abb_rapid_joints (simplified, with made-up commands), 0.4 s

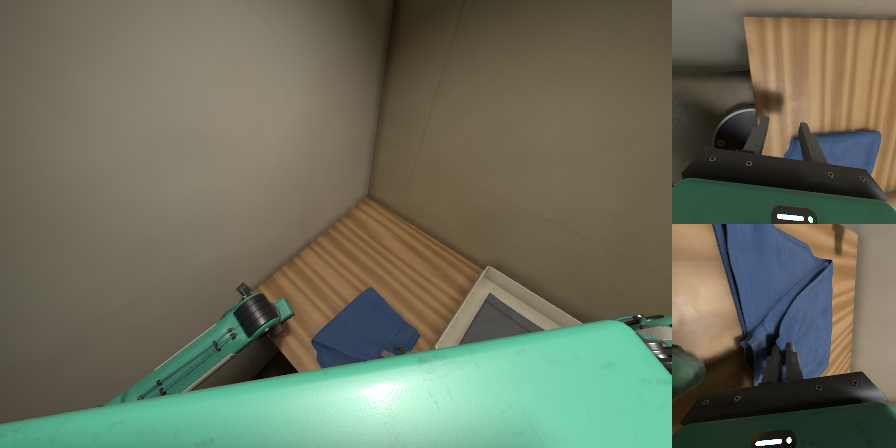R joints 16 55 -100 112 -50 -41 5, 257 -184 43, 57 43 -70, 55 43 72, 7. L joints 9 31 -54 119 14 -88 84, 380 115 134, 24 -5 -97, 39 -91 15, 44. Torso joints 891. Base. Head -9 52. Camera 128 -12 875, 61 -9 -79, -15 -99 0
T_ROB_R: MoveAbsJ [16.3,55.3,-100.1,111.5,-50.4,-41.4,4.9], v10, fine, tool0;
T_ROB_R: g_MoveTo 6.7;
T_ROB_L: MoveAbsJ [8.7,31.0,-54.1,119.4,14.4,-87.7,83.7], v10, fine, tool0;
T_ROB_L: g_MoveTo 43.7;
Set_torso [890.6];
Set_base [0.0,0.0,0.0];
Set_head [-8.6,51.7];

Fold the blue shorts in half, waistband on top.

T_ROB_R: MoveAbsJ [14.0,54.5,-99.3,110.4,-53.9,-42.4,8.3], v30, fine, tool0;
T_ROB_R: g_MoveTo 15.7;
Set_base [-0.1,0.0,0.0];
Set_head [-8.5,51.8];
